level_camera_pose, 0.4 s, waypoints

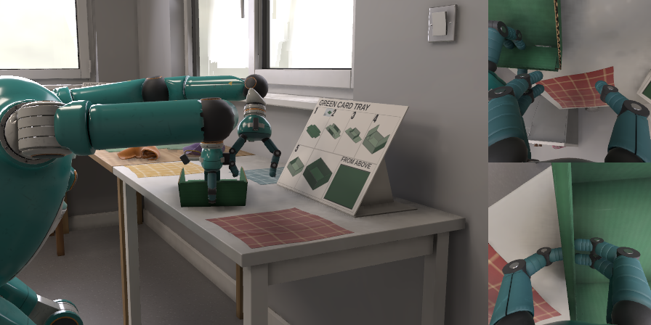R -86 354 1450, -1 100 -1, -5 0 100, 7, tips 0 -11 128, 12 12 131, -12 13 130. L 24 270 1454, -2 91 -42, 100 5 5, 80, tips 0 49 145, 12 -48 146, -12 -48 147. Base. Camera 365, 0 17 99, 100 1 0
R479589613499600499495500600007t500500500i500500500m500500500 L506568614498591458600505505080t500500500i500500500m500500500 B500500500

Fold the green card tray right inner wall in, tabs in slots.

R479589613499600499495500600005t500501500i500498499m500499500 L506569614498591458600505505079
